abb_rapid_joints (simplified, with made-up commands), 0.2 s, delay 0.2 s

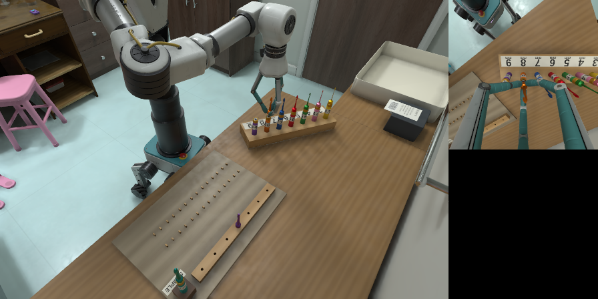R joints 71 36 -81 113 72 -94 62, 532 -89 138, 3 -1 -100, 97 24 3, 9, tips 0 -9 198, 10 6 199, -11 6 199. Torso joints 396. Base. Camera 724 -790 724, -31 60 -74, 89 45 -1
MoveAbsJ [70.9,36.0,-81.2,113.4,71.6,-93.7,61.7], v10, fine, tool0;
g_MoveTo 9.1;
Set_thumb [0.0,-8.9,198.3];
Set_index [9.8,6.0,198.9];
Set_middle [-10.6,6.5,198.8];
Set_torso [396.3];
Set_base [0.0,0.0,0.0];

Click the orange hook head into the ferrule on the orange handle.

MoveAbsJ [70.1,35.9,-81.7,112.9,70.6,-92.9,61.5], v30, fine, tool0;
g_MoveTo 18.6;
Set_thumb [0.0,9.1,191.7];
Set_index [-18.2,-8.9,184.9];
Set_middle [16.0,-7.8,186.0];
Set_base [-0.1,0.0,0.0];
